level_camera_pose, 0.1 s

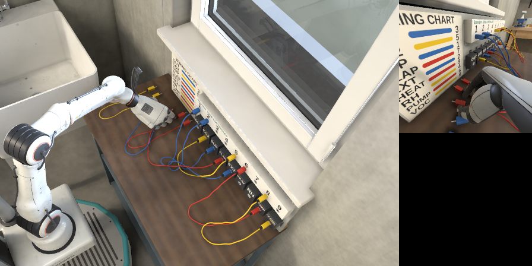R -58 1228 916, 34 83 44, 79 0 -62, 12, tips 22 43 176, 22 91 178, 9 61 106, -14 57 94, -30 55 85. Base. Camera 1248, 5 83 55, 100 -7 0
R485807479534583544579500438012t500500500i500500500m500500500r500500500l500500500 B500500500

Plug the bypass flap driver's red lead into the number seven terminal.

R485808479534583544579500438000t501515496i502485495m500500495r500500496l500501496
